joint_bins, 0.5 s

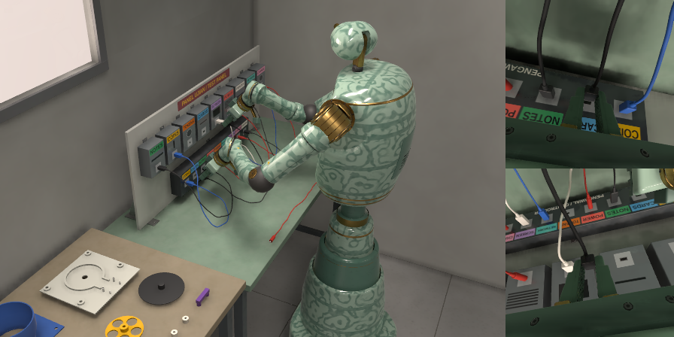R joints 48 -3 -42 93 42 -122 84, 567 -14 281, 64 -1 -77, 1 100 -1, 17. L joints 43 18 -57 78 31 -74 74, 599 128 94, 64 1 -77, -1 100 0, 17. Torso joints 422. Base. Camera -445 1789 1290, 38 -77 -51, -90 -45 0

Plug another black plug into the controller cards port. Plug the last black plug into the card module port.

128 128 128 128 128 128 128 1 134 124 128 115 130 135 121 0 128 128 128 128
